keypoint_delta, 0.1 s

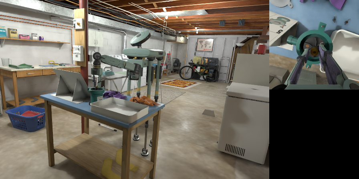R -309 307 1439, 0 100 0, 96 0 -27, 31. Base. Camera 478, 1 22 97, 100 -5 0

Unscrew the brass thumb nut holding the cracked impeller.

R500501500533500498467500502 B500500500
